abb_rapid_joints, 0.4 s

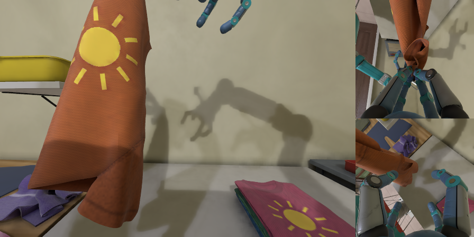R joints 118 56 -71 97 -58 68 -16, 427 -26 470, 20 55 -81, 5 -83 -55, 86, tips 0 -49 123, 50 0 123, 0 50 123, -50 0 123. L joints 153 75 -113 99 -22 58 104, 398 120 566, 26 -70 -67, 58 67 -47, 1, tips 0 4 122, 8 0 127, 0 -10 125, -6 0 127. Torso joints 405. Base. Head 3 6. Camera 169 5 301, 99 5 -10, 5 -100 0
T_ROB_R: MoveAbsJ [118.3,55.6,-71.0,97.1,-57.8,68.2,-16.2], vmax, fine, tool0;
T_ROB_R: g_MoveTo 85.7;
T_ROB_R: Set_thumb [0.0,-49.4,122.7];
T_ROB_R: Set_index [49.8,0.0,123.2];
T_ROB_R: Set_middle [0.0,49.7,122.8];
T_ROB_R: Set_ring [-49.7,0.0,123.2];
T_ROB_L: MoveAbsJ [153.4,74.7,-112.6,98.8,-21.6,58.2,104.1], vmax, fine, tool0;
T_ROB_L: g_MoveTo 0.5;
T_ROB_L: Set_thumb [0.0,3.6,122.2];
T_ROB_L: Set_index [7.8,0.0,127.2];
T_ROB_L: Set_middle [0.0,-10.3,125.3];
T_ROB_L: Set_ring [-6.4,0.0,127.5];
Set_torso [404.7];
Set_base [0.0,0.0,0.0];
Set_head [3.0,5.7];

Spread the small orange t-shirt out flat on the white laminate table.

T_ROB_R: MoveAbsJ [117.9,60.7,-69.5,98.2,-55.2,69.1,-16.8], vmax, fine, tool0;
T_ROB_R: g_MoveTo 86.0;
T_ROB_R: Set_thumb [0.0,-50.0,123.1];
T_ROB_R: Set_index [50.1,0.0,123.2];
T_ROB_R: Set_middle [0.0,50.2,122.7];
T_ROB_R: Set_ring [-50.1,0.0,123.0];
T_ROB_L: MoveAbsJ [153.3,73.8,-112.0,97.0,-20.9,59.0,104.2], vmax, fine, tool0;
T_ROB_L: g_MoveTo 0.0;
T_ROB_L: Set_thumb [0.0,-21.1,102.3];
T_ROB_L: Set_index [-36.6,0.0,85.3];
T_ROB_L: Set_middle [0.0,31.1,86.6];
T_ROB_L: Set_ring [38.6,0.0,84.9];
Set_head [3.0,5.9];
